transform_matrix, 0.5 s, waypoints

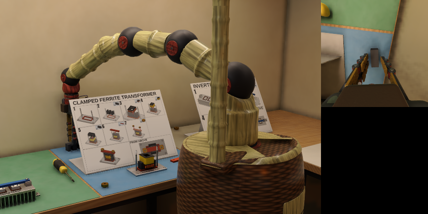R 847 -30 852, 0 0 -100, 98 -19 0, 42. Base. Camera -587 1155 1420, 60 -76 -23, -78 -62 0
matrix: 0.190 0.982 0.003 0.847 0.982 -0.190 0.004 -0.030 0.004 0.002 -1.000 0.852; gripper: 0.042
base: 0.000 0.000 0.000

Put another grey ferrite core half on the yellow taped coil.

matrix: 0.191 0.982 0.006 0.848 0.982 -0.191 0.004 -0.030 0.005 0.005 -1.000 0.849; gripper: 0.022
